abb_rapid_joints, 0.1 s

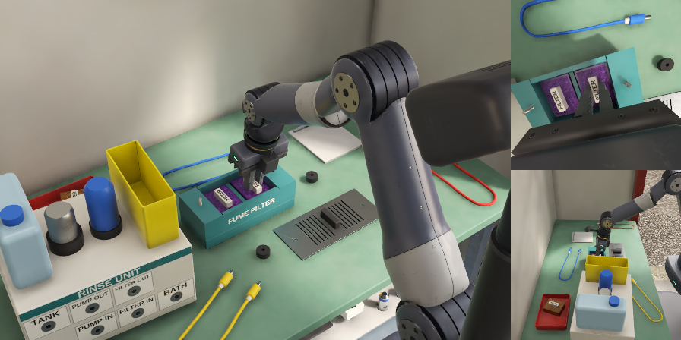R joints 10 40 81 1 47 -4, 580 -89 77, 20 -2 -98, -12 -99 0, 13. Torso joints 424. Base. Camera -229 624 1037, 57 -50 -65, -67 -75 0
MoveAbsJ [10.1,40.1,81.4,1.3,46.9,-4.1], vmax, fine, tool0;
g_MoveTo 13.2;
Set_torso [423.9];
Set_base [0.0,0.0,0.0];

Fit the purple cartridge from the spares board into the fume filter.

MoveAbsJ [10.1,40.2,81.3,1.3,46.9,-4.1], vmax, fine, tool0;
g_MoveTo 31.2;
